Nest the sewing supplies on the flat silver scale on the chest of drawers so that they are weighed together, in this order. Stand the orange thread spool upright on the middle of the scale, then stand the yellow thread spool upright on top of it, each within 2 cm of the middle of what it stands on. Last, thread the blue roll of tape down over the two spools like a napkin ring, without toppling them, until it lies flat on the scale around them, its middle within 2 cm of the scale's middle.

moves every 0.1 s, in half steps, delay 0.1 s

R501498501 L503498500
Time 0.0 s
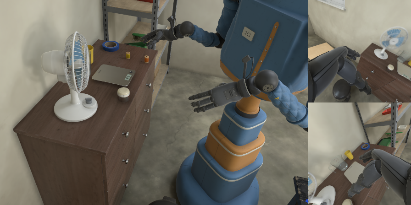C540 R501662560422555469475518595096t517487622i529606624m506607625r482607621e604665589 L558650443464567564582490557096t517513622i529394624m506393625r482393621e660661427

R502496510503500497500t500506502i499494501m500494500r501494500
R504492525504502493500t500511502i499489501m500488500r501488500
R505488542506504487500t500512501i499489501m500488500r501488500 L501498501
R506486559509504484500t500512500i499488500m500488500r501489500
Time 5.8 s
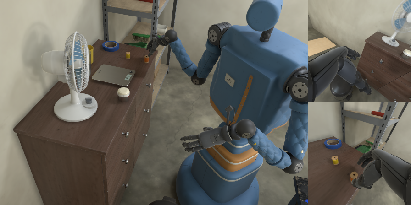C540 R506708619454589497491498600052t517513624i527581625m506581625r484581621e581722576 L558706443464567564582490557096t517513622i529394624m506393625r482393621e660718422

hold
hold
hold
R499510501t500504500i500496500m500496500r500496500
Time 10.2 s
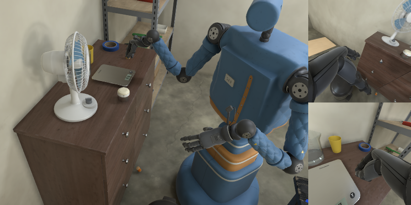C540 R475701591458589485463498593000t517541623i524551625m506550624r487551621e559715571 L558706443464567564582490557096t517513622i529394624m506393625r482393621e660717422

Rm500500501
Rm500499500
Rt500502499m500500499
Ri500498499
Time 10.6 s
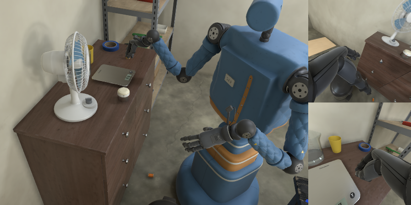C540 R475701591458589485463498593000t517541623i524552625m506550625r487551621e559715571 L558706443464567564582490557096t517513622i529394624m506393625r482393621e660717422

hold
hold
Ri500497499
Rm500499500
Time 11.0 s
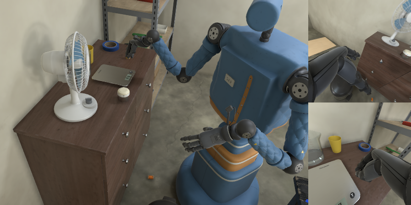C540 R475701591458589485463498593000t516540623i524552624m506551624r487551621e559715571 L558706443464567564582490557096t517513622i529394624m506393625r482393621e660717422

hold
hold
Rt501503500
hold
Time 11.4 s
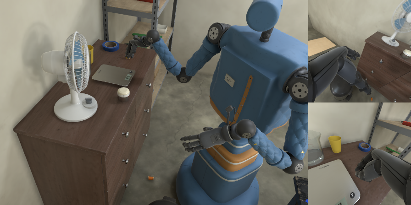C540 R475701591458589485463498593000t516540623i524551624m506550624r487551621e559715571 L558706443464567564582490557096t517513622i529394624m506393625r482393621e660717422

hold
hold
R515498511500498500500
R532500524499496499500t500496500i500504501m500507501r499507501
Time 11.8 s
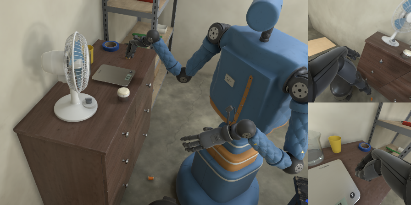C540 R475701592458589485463498593000t517540623i524552624m506550624r487551621e559715571 L558706443464567564582490557096t517513622i529394624m506393625r482393621e660717422

R550504537498494496500t500482501i501515502m500518502r498518502
R560506547498492496500t501476501i503529500m500528501r497528501
R570508556497490497500t500474500i502525500m500521500r498520499
R579508562497488497500i502518499m500513499
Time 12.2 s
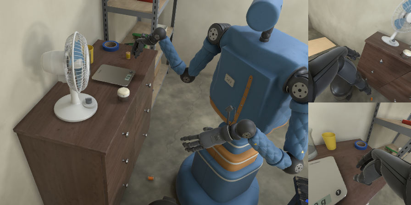C540 R487702600461590482458500591033t517522625i526572626m506572626r485573623e565718575 L558706443464567564582490557096t517513622i529394624m506393625r482393621e660717422

R584508563497488494500i501507499m500508499r499508499e557510536
R584510563497488494500
R582510564498488496500
R582512564497488494500r500501500
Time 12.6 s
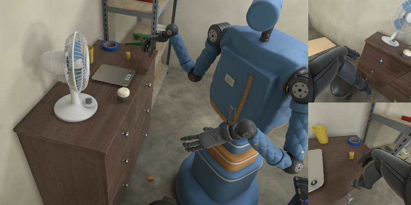C540 R505705614465591476449504586057t517510624i527583625m506583625r484583621e578720582 L558706443464567564582490557096t517513622i529394624m506393625r482393621e660717422

R584516563497486494500e557498530
R583522557498486493500e584492541
R583532546499492486500e611482550
R578546530502500480500e618474543
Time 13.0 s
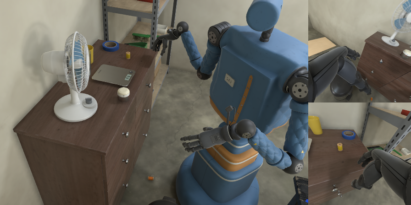C540 R523710627473592471441508581057t517509624i527583625m506583625r484584621e592719589 L558706443464567564582490557096t517513622i529394624m506393625r482393621e660717422

R564562504506506473500e591484510
R546574480510510468500e568490494
R531580463510512468500e564482504
R525586455507510471500e559474519
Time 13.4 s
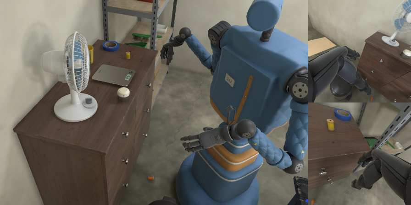C540 R536725626492597477448516584057t517509624i527583625m506583625r484584621e613716593 L558706443464567564582490557096t517513622i529394624m506393625r482393621e660717422

R518588451502510477500e542472525
R509588449495512482500e524476527
R502584448491512486500e508480529
R499584445487512491500e499482531
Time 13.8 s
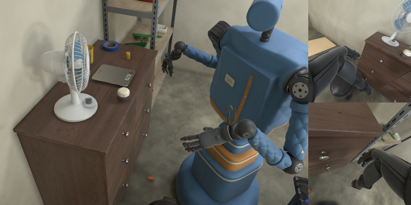C540 R539745615506597476459524588057t517509624i527583625m506583625r484584621e623710597 L558706443464567564582490557096t517513622i529394624m506393625r482393621e660717422

R497584443485514492500e489486530
R497584443484514494500e481500512
R495582444484512494500e476510500
R495582444485512492500e470516491
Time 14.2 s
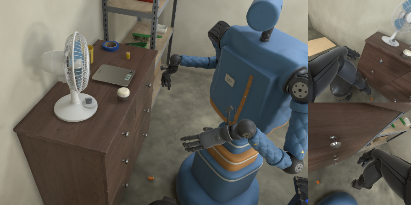C540 R538764602510593465470536588057t517509624i527583625m506583625r484584621e621708603 L558706443464567564582490557096t517513622i529394624m506393625r482393621e660717422

R495582444485512492500e469526475
R493580439485512492500e468526476
R492580438485512492500e464522480
R492578438487514494500e465524468
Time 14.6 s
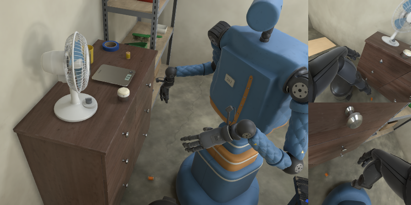C540 R537782589512588454480547586057t517509624i527583625m506583625r484584621e614712599 L558706443464567564582490557096t517513622i529394624m506393625r482393621e660718422

R491574435490514499500e470522465
R491572430497512506500e475518471
R491570427502510510500e473516476
R488566424503510511500e469516472
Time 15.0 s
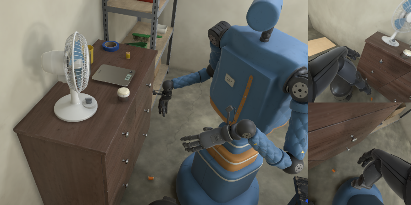C540 R534799574507586449488552585057t517509624i527583625m506583625r484584621e607717593 L558706443464567564582490557096t517513622i529394624m506393625r482393621e660717422

R488562424503510511500e466516463
R488562421503512511500e460516461
R486562420503512514500e452514461
R487560423503512514500e444512457
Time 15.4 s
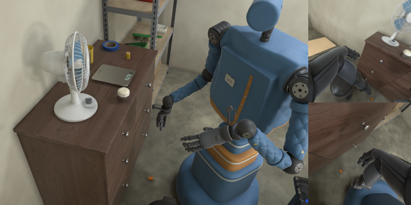C540 R531814557495587451491549587057t517509624i527583625m506583625r484584621e600721585 L558706443464567564582490557096t517513622i529394624m506393625r482393621e660717422

R490556428503510511500e443510450
R489550435505510510500e450510439
R491538448503508508500
R494526462500506506500
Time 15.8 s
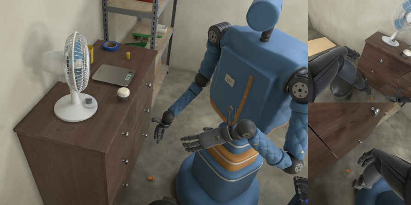C540 R527827541484588454493545589057t517509624i527583625m506583625r484584621e588723574 L558706443464567564582490557096t517513622i529394623m506393625r482393621e660717422

R497516476
R499506489501502501500
R501500496
R501498499
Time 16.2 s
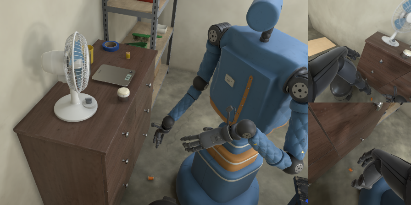C540 R526830537481587455495545589057t517509624i527583625m506583625r484584621e584724566 L558706443464567564582490557096t517513622i529394624m506393625r482393621e660717422

hold
hold
hold
hold
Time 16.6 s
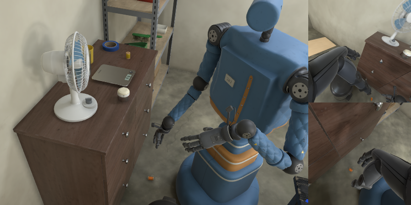C540 R526830537481588455495545589057t517509624i527583625m506583625r484584621e584724565 L558706443464567564582490557096t517513622i529394624m506393625r482393621e660717422

R500498503
hold
R499498501
hold
hold
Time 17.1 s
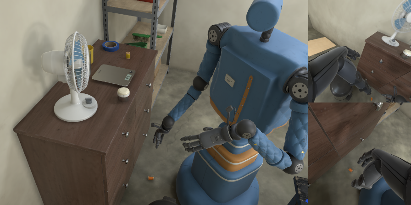C540 R526830537482588455495545589057t517509624i527583625m506583625r484584621e584724565 L558706443464567564582490557096t517513622i529394624m506393625r482393621e660717422

hold
R501500501 L501500501
R501506501e497508500 L501506501e499508499
R503514500e499518501 L501514501e497516497
R501522501e501526501 L500524500e497526494
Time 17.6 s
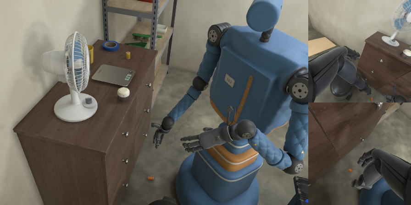C540 R526831537482588455495545589057t517509624i527583625m506583625r484584621e584724565 L558707443464567564582490557096t517513622i529394624m506393625r482393621e660718422

R501530501e500534500 L501530499e497534494
R503538500e497540500 L503538500e498540496
R501544501e494542497 L501544501e500544497
R501550501500500500500e490542491 L501552501e503544500
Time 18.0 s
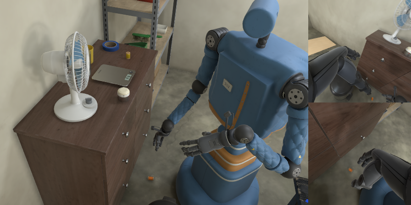C540 R527839537482588455495544589057t517509624i527583625m506583625r484584621e584731566 L558714442464567564582490557096t517513622i529394624m506393625r482393621e660725421

R500546500e493542493 L501546501501500499500e501544499
R501538501e500542500 L501538501e496542496
R503536503e500542503 L500534500e494542495
R501538501e499542501 L503538500e497542497
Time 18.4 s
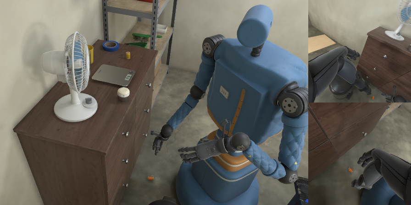C540 R527849537482588455495544589057t517509624i527583625m506583625r484584621e583741565 L558725443464567565582489557096t517513622i529394624m506393625r482393621e660735421

R500540500e497542500 L501540501e497542497
R501540501e496542499 L501542501e498542496
R501538501e497540500 L501538501e497542497
R501534501e499540501 L500538500e494542497
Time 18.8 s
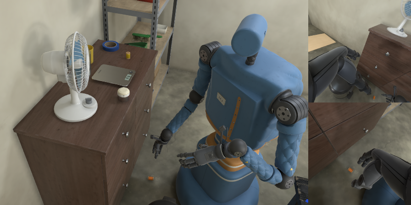C540 R527858538482588456495544590057t517509624i527583625m506583625r484584621e583750565 L558734442464567565582489557096t517513622i529394624m506393625r482393621e660744420

R501534501e499540501 L500540500501500499500e493542496
R500538500500500500500e496540499 L499548499503500497500e496542496
R500538500e496540499 L497552497501500496500e494542497
R500536500e497540500 L496552499501500496500e494542497
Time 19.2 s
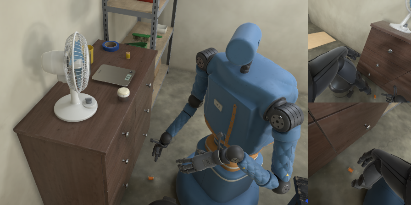C540 R527867538482588456495544590057t517509624i527583625m506583625r484584621e583759566 L558744442465567565581487557096t517513622i529394624m506393625r482393621e660753420

R501538501e497540497 L497554500504500496500e496542499
R501538501e496540499 L499554499504500496500e497542497
R500534500e497540500 L497552497503500494500e494542497
R500536500e496538499 L497554497503500494500e494540497
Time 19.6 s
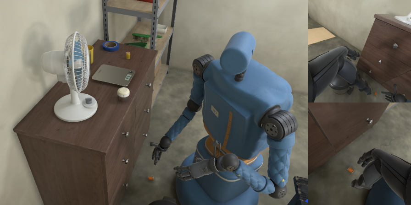C540 R527876538482588456495544590057t517509624i527583625m506583625r484584621e582767566 L557757442467567567581483556096t517513622i529394624m506393625r482393621e659762419

R500536500e496538499 L499552499e496540496
R500536500e497540500 L499552499504500496500e496542496
R501538501e496540499 L497556500503500494500e494542497
R500538500e496538499 L497556500503500494500e494542497
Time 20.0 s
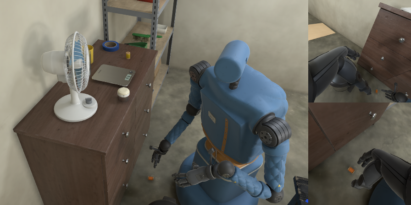C540 R527884538482588456495544590057t517509624i527583625m506583625r484584621e582776566 L556769441470566568580479556096t517513622i529394624m506393625r482393621e659771419

R499536499e496540499 L499554499503500494500e496542499
R500538500e497540497 L499556499504500496500e496542499
R500538500e496540496 L499558499504500496500e496542499
R499536499e496538499 L500556500504500493500e494542497
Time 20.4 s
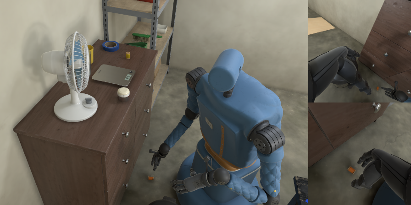C540 R527893538482588456495544590057t517509624i527583625m506583625r484584621e581784566 L555782441473566570579474555096t517513622i529394623m506393625r482393621e658781419

R499534499e496538502 L500550500503500494500e493540496
R499528499e499536504 L500542500501500496500e491542495
R499520499e502530504 L500530500503500497500e491534495
R497510500499500501500e500518500 L500518500e494520497
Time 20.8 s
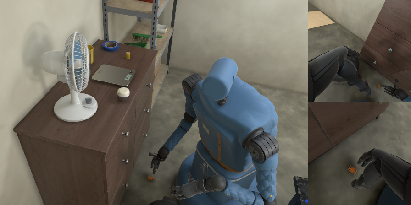C540 R527901537482588456495544590057t517509624i527583625m506583625r484584621e581793567 L555793441476566571578469555096t517513622i529394623m506393625r482393621e657790418

R499502499e499506499
hold
hold
hold
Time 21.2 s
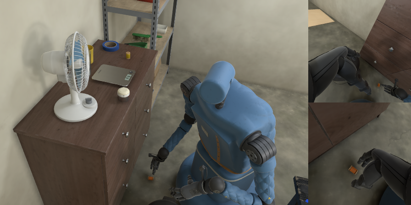C540 R526903537481587455495545589057t517509624i527583625m506583625r484584621e581795567 L555796441476565572578468554096t517513622i529394623m506393625r482393621e657792418

hold
R500502500501490501500t500498500i500502500m500503500r500502500 L501500501
R499504501503478500500t500493500i501508500m500508500r499508500
R496504502504472498500t500487500i501513500m500513500r499513500
R496504502504468498500t500488500i501512500m500512500r499512500
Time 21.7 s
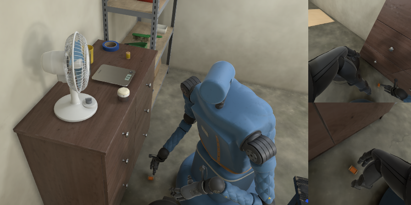C540 R526903537485588455487544589062t516507624i527586625m506587625r484586621e580795568 L555796441476565572578468554096t517513622i529394623m506393625r482393621e657792418

R497506500504466498500
R497508500504464498500
R496508499503464500500i500501500
R496506502503466500500
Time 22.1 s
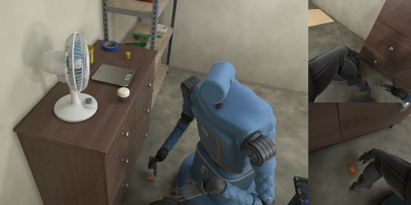C540 R526905537498590455466541584086t516495624i528598625m506598625r483598621e576795570 L555796441476565572578468554096t517513622i529394623m506393625r482393621e657792418

R497506500504466498500e472498510
R497506500506466500500
R497506500504466501500
R499506499504466498500
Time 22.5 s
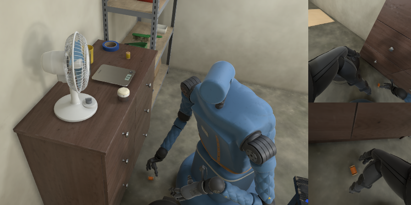C540 R525907537509591459445539574087t516495624i528598625m506598625r483598621e571794572 L555796441476565572578468554096t517513622i529394623m506393625r482393621e657792418

R499508499504466498500
R499506499504466498500
R499506499504466498500
R497506497503466500500
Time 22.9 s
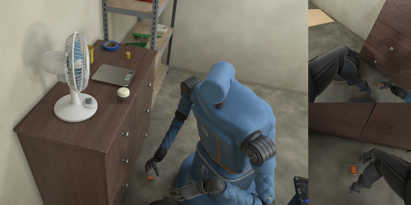C540 R525909537520592466428537558087t516495624i528598625m506598625r483598621e566794573 L555796441476565572578468554096t517513622i529394623m506393625r482393621e657792418

R499506499504466501500e469498499
R499506499506466500500
R500508500504466498500
R500506497504464498500
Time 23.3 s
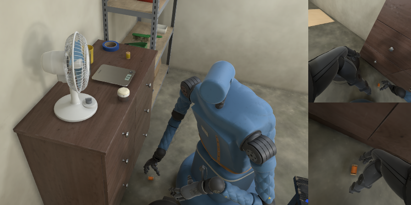C540 R525911537528593476415535539087t516495624i528598625m506598625r483598621e560793573 L555796441476565572578468554096t517513622i529394623m506393625r482393621e657792418

R498506496504464498500
R499506499504468498500
R499504499503472500500
R500504500503476500500
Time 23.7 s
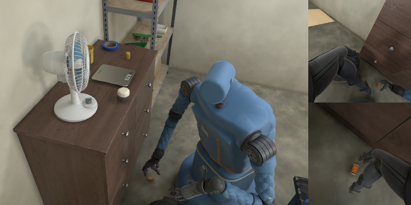C540 R525913537534593487408536516087t516495624i528598625m506598625r483598621e555793572 L555796441476565572578468554096t517513622i529394623m506393625r482393621e657792418

hold
R500500500500496500500
R501498499
hold
